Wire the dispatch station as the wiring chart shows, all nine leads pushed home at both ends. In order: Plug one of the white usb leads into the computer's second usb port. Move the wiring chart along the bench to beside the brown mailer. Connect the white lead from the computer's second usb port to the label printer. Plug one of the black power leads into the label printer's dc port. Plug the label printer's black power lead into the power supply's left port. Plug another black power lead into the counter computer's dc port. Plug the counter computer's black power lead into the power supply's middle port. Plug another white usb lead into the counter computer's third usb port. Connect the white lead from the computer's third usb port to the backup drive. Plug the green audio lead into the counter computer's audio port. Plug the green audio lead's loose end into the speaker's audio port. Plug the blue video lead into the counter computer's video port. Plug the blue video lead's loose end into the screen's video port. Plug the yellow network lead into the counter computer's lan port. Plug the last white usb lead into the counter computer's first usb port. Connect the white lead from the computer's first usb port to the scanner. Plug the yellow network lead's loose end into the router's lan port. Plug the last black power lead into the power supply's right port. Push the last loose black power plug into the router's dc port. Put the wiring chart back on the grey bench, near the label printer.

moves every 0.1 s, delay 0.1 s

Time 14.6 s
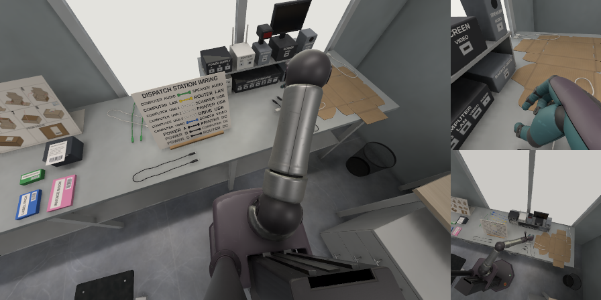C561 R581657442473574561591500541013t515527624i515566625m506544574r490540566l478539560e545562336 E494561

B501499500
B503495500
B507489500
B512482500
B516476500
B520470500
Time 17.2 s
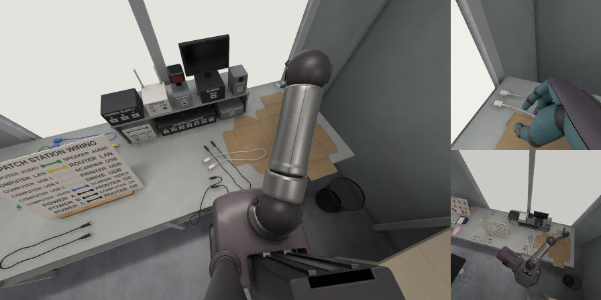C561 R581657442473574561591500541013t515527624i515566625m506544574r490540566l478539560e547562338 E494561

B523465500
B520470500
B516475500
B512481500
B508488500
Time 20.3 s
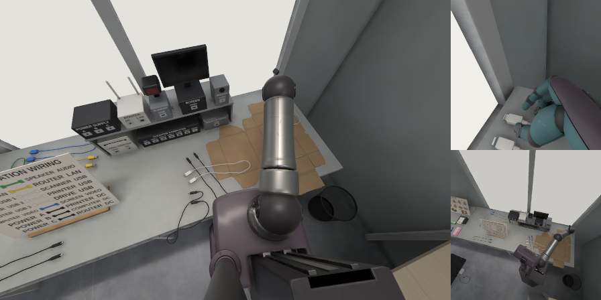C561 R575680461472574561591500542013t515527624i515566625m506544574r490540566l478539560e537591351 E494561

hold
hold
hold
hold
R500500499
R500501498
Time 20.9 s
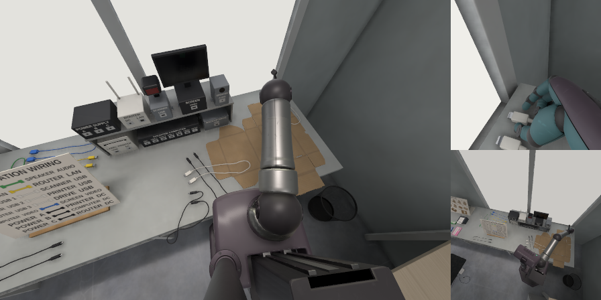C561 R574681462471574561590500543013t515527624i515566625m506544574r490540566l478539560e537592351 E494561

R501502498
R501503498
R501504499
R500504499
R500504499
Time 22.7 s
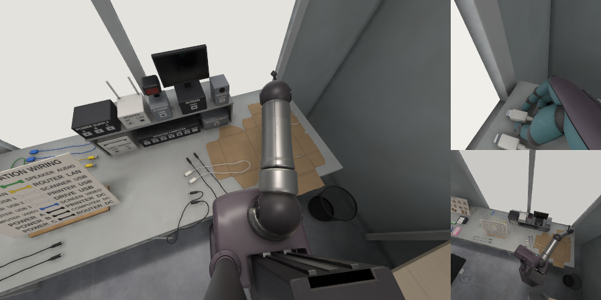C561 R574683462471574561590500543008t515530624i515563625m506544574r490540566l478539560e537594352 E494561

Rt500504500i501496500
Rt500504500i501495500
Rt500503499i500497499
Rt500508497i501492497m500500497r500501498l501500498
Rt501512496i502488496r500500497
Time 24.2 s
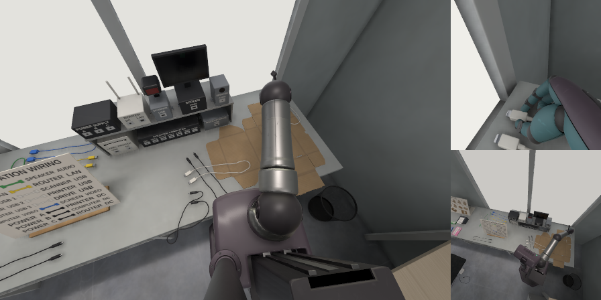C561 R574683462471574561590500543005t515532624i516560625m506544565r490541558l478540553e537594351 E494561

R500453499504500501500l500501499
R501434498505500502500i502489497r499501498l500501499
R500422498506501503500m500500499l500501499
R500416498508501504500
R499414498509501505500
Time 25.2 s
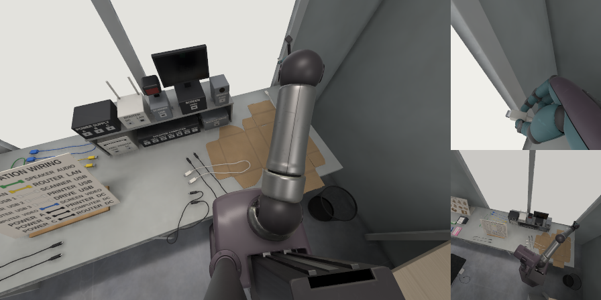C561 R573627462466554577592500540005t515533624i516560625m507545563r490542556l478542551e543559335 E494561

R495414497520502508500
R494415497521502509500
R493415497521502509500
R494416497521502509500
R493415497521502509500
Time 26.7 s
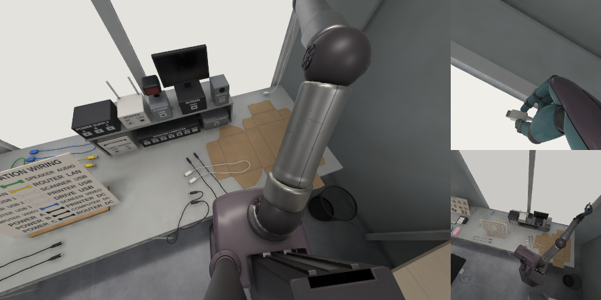C561 R565529460466476591594500535005t516533624i516560625m507545563r490543556l478542551e544542316 E494561

R482457445502485501500
R478473436501482501500t501512496
R474484435500481500500t502515495i502486495
R472490437500481499500t502517494i502483494
R471493439500482499500t502519493i503481492
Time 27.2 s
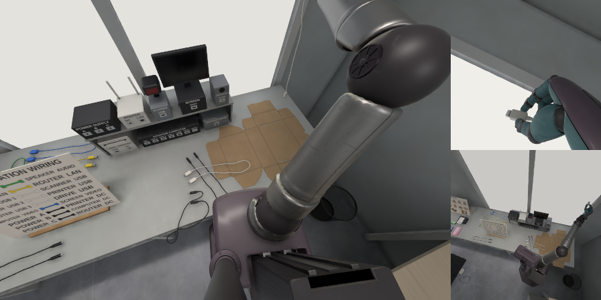C561 R558518438449473582585501553004t516533624i516560625m507545563r490543556l478542551e555533294 E494561

R473494440500482499500t503521492i504479491
R473495440500482499500t503524491i505476490
R472495438500481499500i504477490
R471494435501479499500
R467494431501477499500
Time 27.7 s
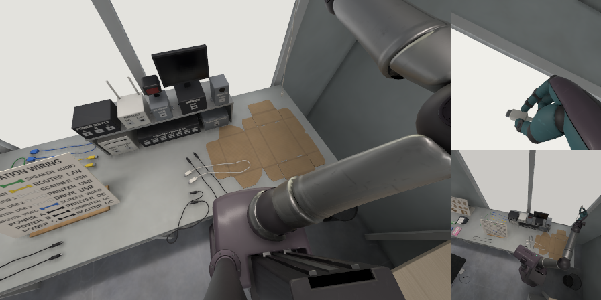C561 R545517414430474566568502573003t516534624i518560625m507545563r490543556l478542551e571535274 E494561

R464493427502475500500
R459495425502474499500
R455497426502472500500
R452501429502471499500e568578512
R449503432502470500500e558578526
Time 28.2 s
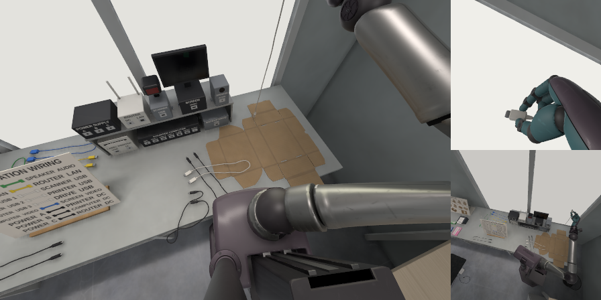C561 R530516389413474542544501590003t516534624i519560625m507545563r490543556l478542551e598556266 E494561

R448506435501470500500e546573536
R447507438501470500500
R452507445501473499500
R460506454501478499500t505523490
R472504467501484500500
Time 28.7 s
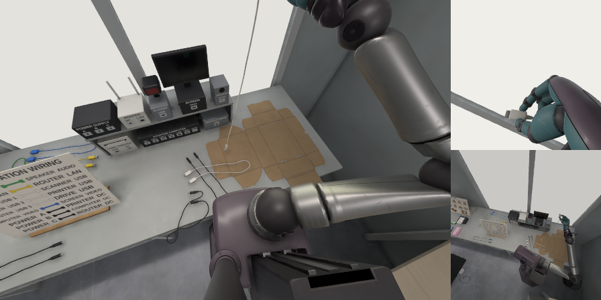C561 R511519366404474509510500600003t516534624i519560625m507545563r490543556l478542551e611578278 E494561

R483502480
R492501490500495500500t503521492i501478491m500500499
Rt502513496i499485495r500500499l500500499
Rt502509497i499489496
Ri501490496
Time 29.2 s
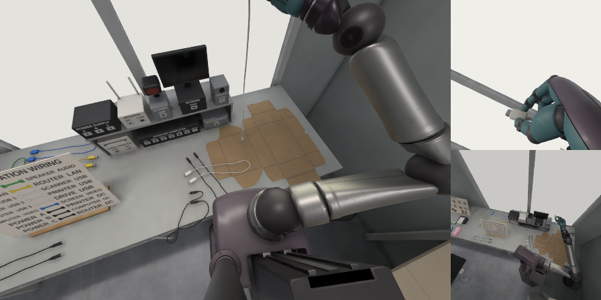C561 R507520361404474501501500600004t518534624i515560625m507545562r490543556l478542551e612582282 E494561

hold
hold
hold
R499500499
Rt500510498
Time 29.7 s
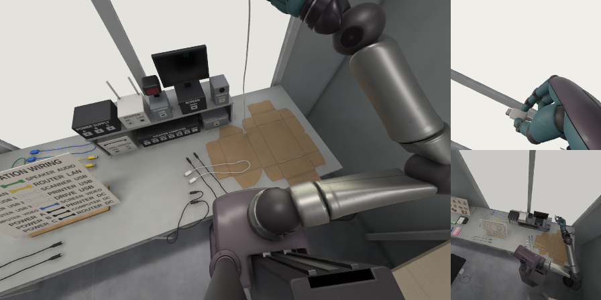C561 R507520361404474501501500600004t518533624i516560625m507545562r490543555l478542550e612582282 E494561

hold
hold
hold
Rt499510497
hold
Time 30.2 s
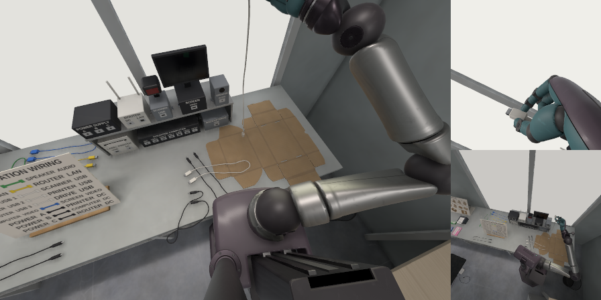C561 R507520361404474501501500600004t518533624i516560625m507545562r490543555l478542550e612582282 E494561

hold
hold
hold
B499501500
B495506500
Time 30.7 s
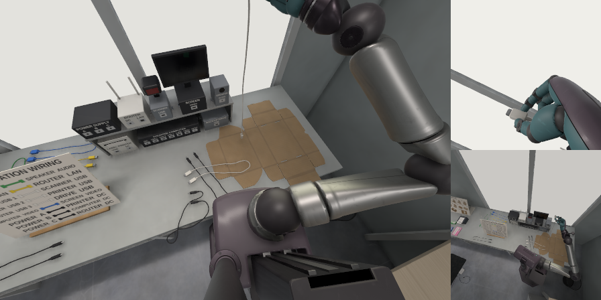C561 R507520361404474501501500600004t517533624i516560625m507545562r490543555l478542550e611582282 E494561

B487514500
R497499497 B477523499
B469531499
B463538499
B458543500
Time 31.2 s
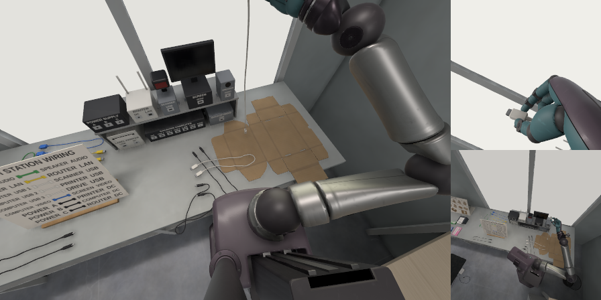C561 R506520360403474501501500600004t517533624i516560625m507545562r490543555l478542550e613581284 E494561

B454547499
Rt499510497i502489497 B452549499
B452549499
B454548499
B457544499
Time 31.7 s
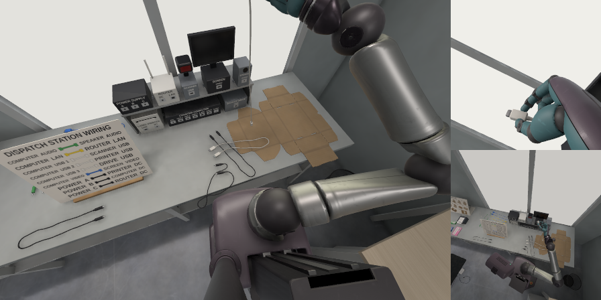C561 R506520361404474501501500600004t515533624i516560625m507545562r490543555l478542550e612582283 E494561

B462539499
B469532500
B476525499
B484517499
B492508500
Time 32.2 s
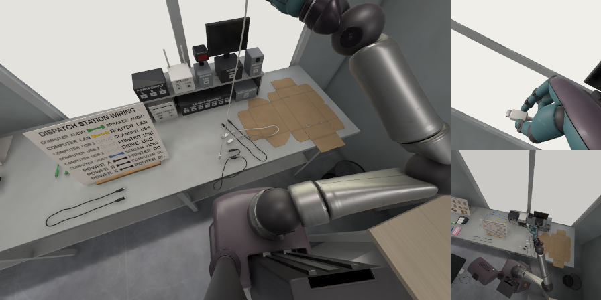C561 R506519361403474501501500600004t515533624i516560625m507545562r490543555l478542550e612581283 E494561

B494500501
B490496500
B488497500
hold
hold
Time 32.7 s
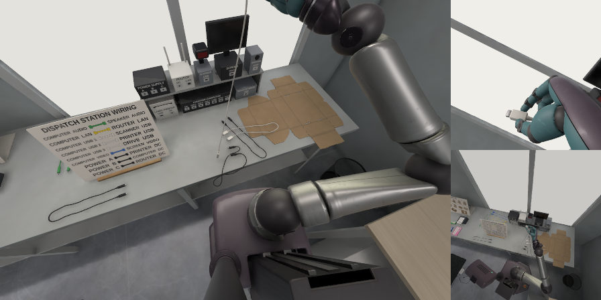C561 R506519361404474501501500600004t515533624i516560625m507545562r490543555l478542550e611582283 E494561

hold
hold
hold
hold
hold
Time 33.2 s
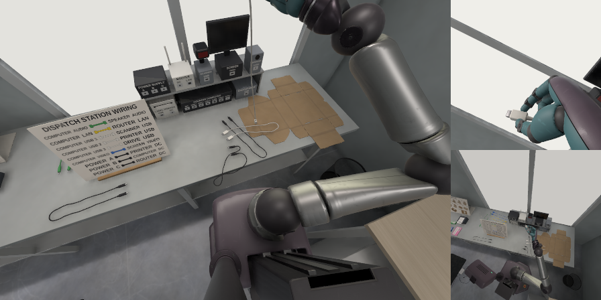C561 R506520361404474501501500600004t515533624i516560625m507545562r490543555l478542550e611582282 E494561

hold
Rt502510497
hold
hold
hold
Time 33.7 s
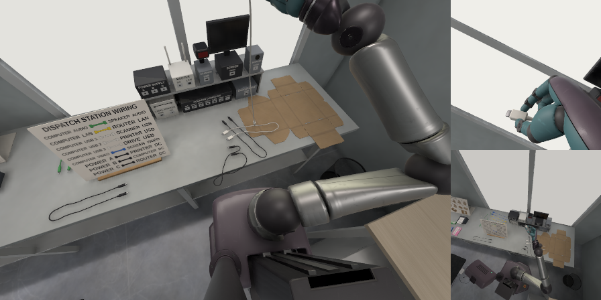C561 R506520361404474501501500600004t516533624i516560625m507545562r490543555l478542550e612582282 E494561

hold
hold
hold
hold
hold
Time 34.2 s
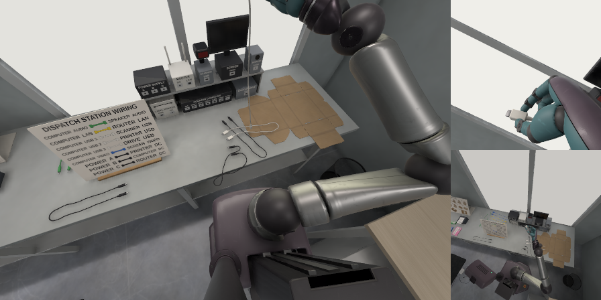C561 R506520361404474501501500600004t516533624i516560625m507545562r490543555l478542550e612582282 E494561

hold
hold
hold
hold
hold
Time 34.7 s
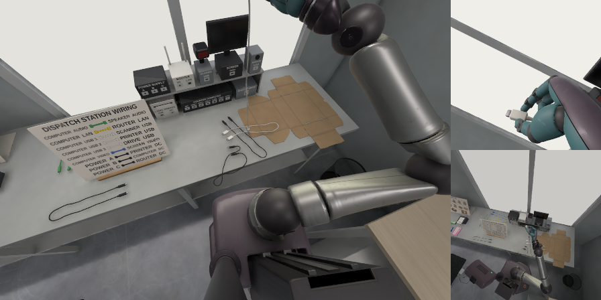C561 R506520361404474501501500600004t516533624i516560625m507545562r490543555l478542550e612582282 E494561

hold
hold
hold
hold
hold
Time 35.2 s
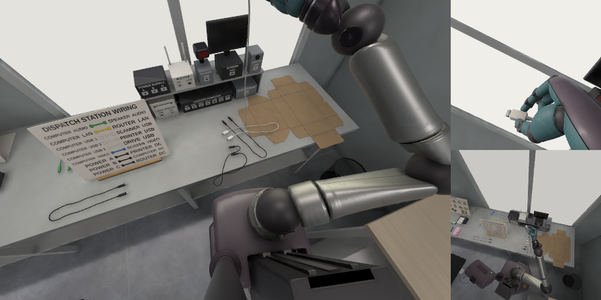C561 R506520361404474501501500600004t516533624i516560625m507545562r490543555l478542550e612582282 E494561

Re498492491
Re497485484
Re495480479
Re494479479
Re493480479
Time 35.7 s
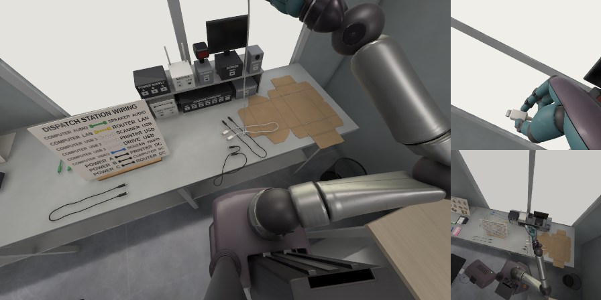C561 R506520361404474501501500600004t516533624i516560625m507545562r490543555l478542550e610577277 E494561

Re493481481
Re492482482
Re492483483
Re491483484
Re491483484
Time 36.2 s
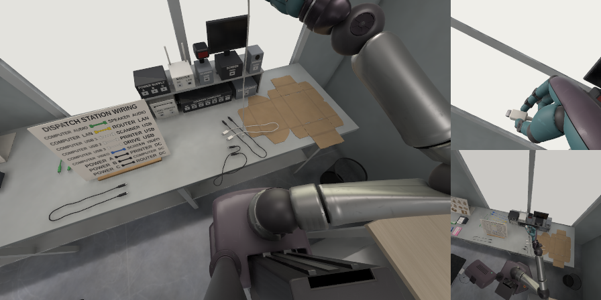C561 R506520361403474501501500600004t516533624i516560625m507545562r490543555l478542550e608570270 E494561

Re490483484
Re489483484
Re488482483
Re487481482
Re484479482
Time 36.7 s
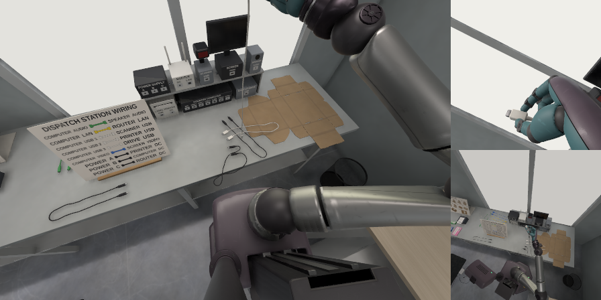C561 R506520361403474501501500600004t516533624i516560625m507545562r490543555l478542550e603563264 E494561

Re482477480
Re478475479
R489503500500502499500
R474509501500505498500
R454517503500509497500
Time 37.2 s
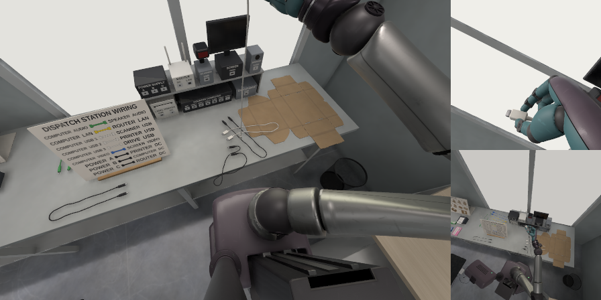C561 R504520361403475503503500600004t516533624i516560625m507545562r490543555l478542550e597555258 E494561

R437523504499512496500
R426528504499515495500
R421530504499516494500t501513495i502487495
R419531503499517494500t501516494i502484494
R418530503499517495500t502518493i503482493
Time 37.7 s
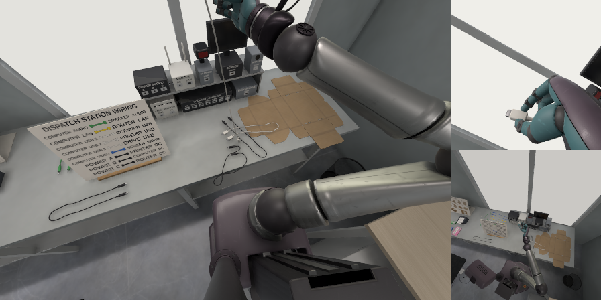C561 R478531364404481520520500598004t516533624i516560625m507545562r490543555l478542550e596556282 E494561

R417529502499517495500t502520492i503480492e431456556
R417528502499517495500t502523492i504478491e413447538
R422526501499516495500t502523491i504477490e405446518
R430523501499515496500
R439521500499513497500i502476490
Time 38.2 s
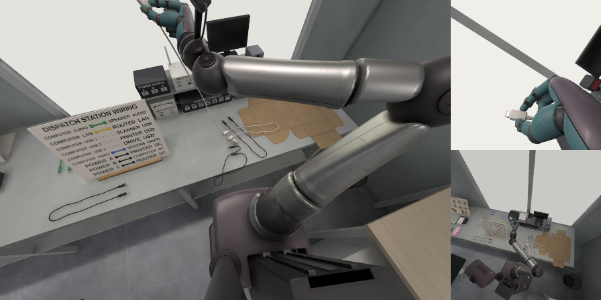C561 R448543367409489540540500592002t514535623i524559625m507545562r490543555l478542550e567538297 E494561

R447517501499512497500t506523491i497477489
R453514501499511498500
R457511501499510498500t512523491i502477490
R459511501499509498500
R455515502498510497500t504524491i504479491
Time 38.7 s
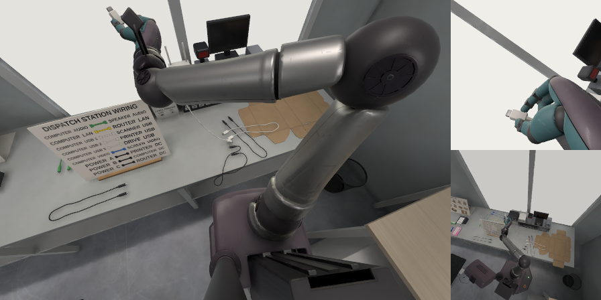C561 R429549368415492553553500585004t520534624i516559625m507545562r490543555l478542550e539531298 E494561

R448520503498511496500t499516495i502486495
R441528504496513495500t497510497i502491497
R441541506495516493500t497510497
R450554508493517491500
R473565512491517490500
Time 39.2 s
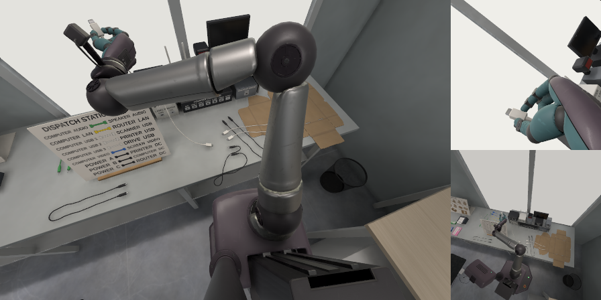C561 R409561372426500567567500574004t517533624i516560625m507545562r490543555l478542550e514542316 E494561

R498570514489515489500
R522570517488513489500
R537569518487511489500e502516519
R545568519487510489500
R548567519486510490500t501512496i502487496
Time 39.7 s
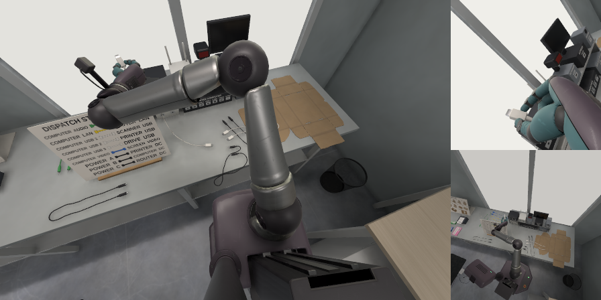C561 R417591379441523578580500560004t517533624i516560625m507545562r490543555l478542550e507551323 E494561

R549567519486509491500t501511496i501489496
R549567519486509491500t501513496i502486495
R549567519486509491500t501514495i502485494
R549566519486509491500t501512496i502488496
R549566519485510492500t500510497i501490497e513521522
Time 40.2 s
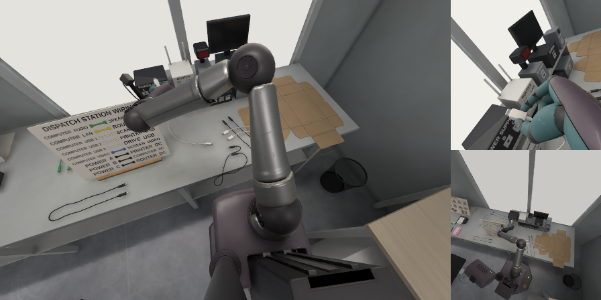C561 R433615386453542578586500552004t517533624i516560625m507545562r490543555l478542550e512555330 E494561

R549567519485509492500e514524523
R549567519485509493500e514526524
R549567520485509493500e514527523
R549567520485509493500e513528522
R548567521485509493500e513531522
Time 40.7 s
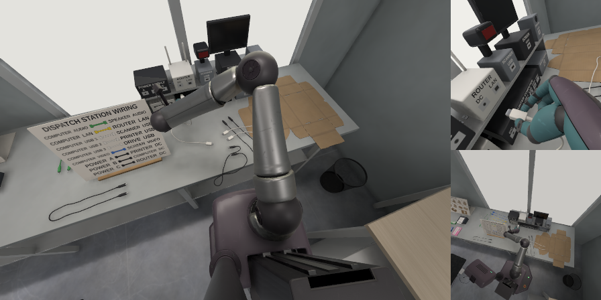C561 R452642394467560573591500541004t516533624i516560625m507545562r490543555l478542550e517565339 E494561

R545568523485509494500
R540568527486508495500i502488496
R527567533489507496500i502489496
R515561538492505497500t500512497i502487496
R503548538t500515495i502485494
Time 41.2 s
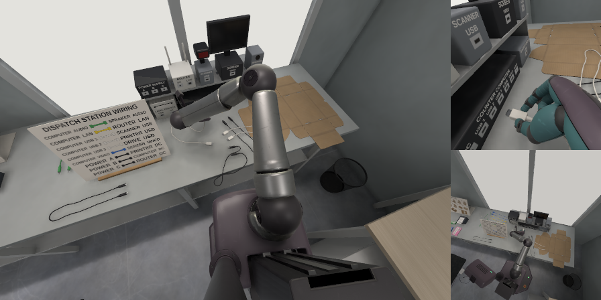C561 R465668405479574564595500531004t516533624i516560625m507545562r490543555l478542550e519580347 E494561

R497533532t501518494i503483494
R496518521t502520493i504480492
Rt502522491i504478491
Rt502523491i503477490
Rt501515495i501484494
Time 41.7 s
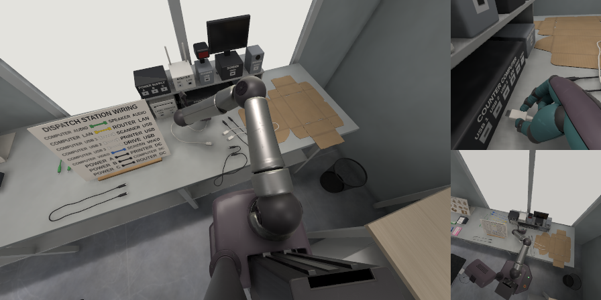C561 R464677413480575563595500530003t516534624i518560625m507545562r490543555l478542550e516588349 E494561

Rt501509497i499489496
Rt503509497
Rt504510497
Ri502490497
R502498500
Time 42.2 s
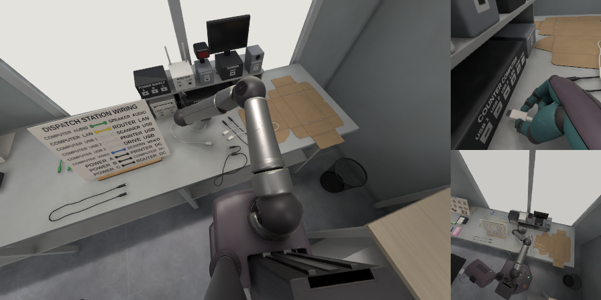C561 R464677413480575563595500530005t517533624i516560625m507545562r490543555l478542550e516588349 E494561

hold
hold
hold
R501499503t500510497
R500499508501500501500
R499500511
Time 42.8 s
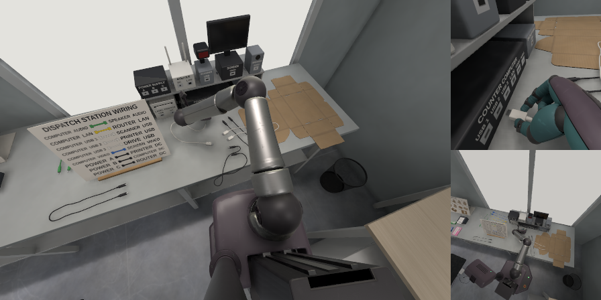C561 R465677414480575563595500530005t517533624i516560625m507545562r490543555l478542550e516588349 E494561

R498500511
R498500509
R498499507
R499499505500502500500
R499499503500503500500
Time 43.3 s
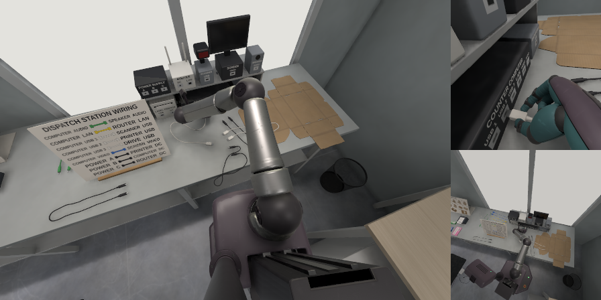C561 R464677418480575563595500530005t516533624i516560625m507545562r490543555l478542550e515590349 E494561

hold
R500499501501502500500t501512497i501488496
Rt502514496i502485495
Rt502517495i502483494
Rt503519493i503481492
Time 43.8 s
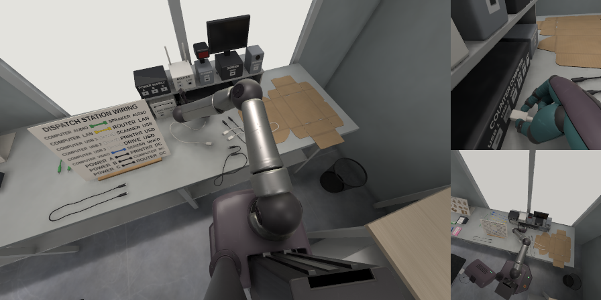C561 R463677419482574564596500527004t515533624i516560625m507545562r490543555l478542550e514591349 E494561

Rt503521492i504479491
R501499501t504527488i505473487m500500501l501500501
R500499503t505532485i507468484
R499499505t505533485i506467483
Rt505532484
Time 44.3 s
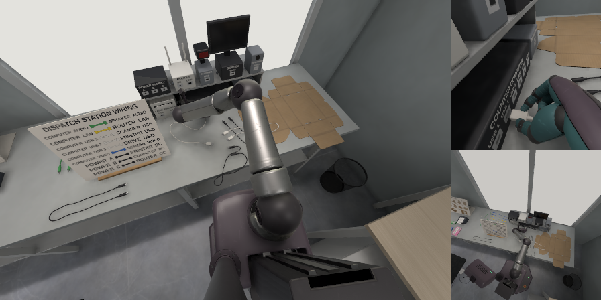C561 R463677419482574564596500527003t515534624i516560625m507545563r490543555l478542551e513591349 E494561

hold
hold
hold
R499499504
hold
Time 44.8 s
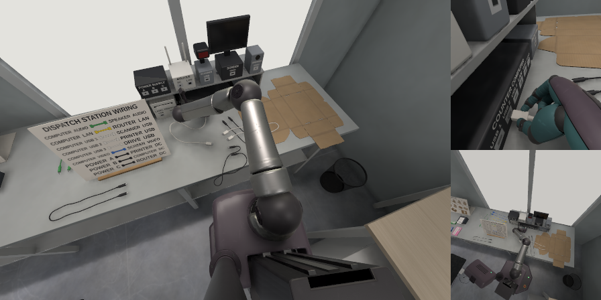C561 R463677420482574564596500527002t514535623i516560625m507545563r490543556l478542551e513591350 E494561

R498499505
R498500506t508531485i507466482
R497500508
R497500509
R497500508
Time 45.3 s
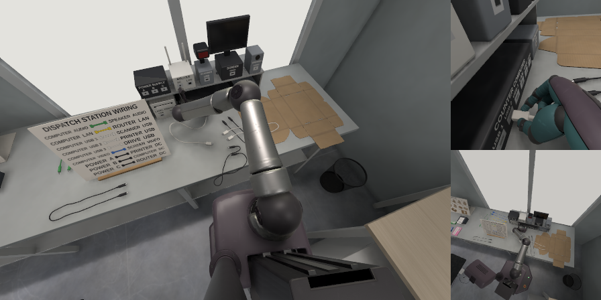C561 R462677421482574564596500527002t513535623i516560625m507545563r490543556l478542551e512592350 E494561

hold
hold
hold
R502499500
R505499496
R506499496
